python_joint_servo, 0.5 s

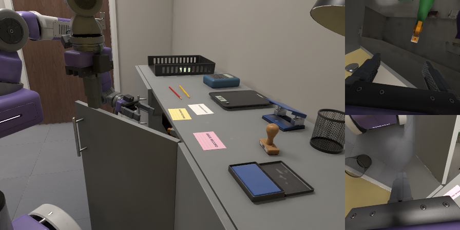R joints -47 53 -2 88 -15 54 56, 374 177 935, 0 1 -100, 0 100 1, 0. L joints 93 68 0 81 85 82 -164, 218 584 725, 98 0 -18, -1 100 -9, 94. Torso joints 198. Camera 810 -214 1148, -46 80 -39, 86 51 3
right.servo_j([-0.821, 0.923, -0.029, 1.538, -0.265, 0.941, 0.985])
right.gripper.move(0.000)
left.servo_j([1.629, 1.191, -0.008, 1.417, 1.485, 1.432, -2.865])
left.gripper.move(0.094)
torso.move(0.198)

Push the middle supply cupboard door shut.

right.servo_j([-0.909, 1.079, 0.017, 1.609, -0.225, 0.665, 1.100])
left.servo_j([1.719, 0.936, -0.056, 1.633, 1.385, 1.539, -2.834])
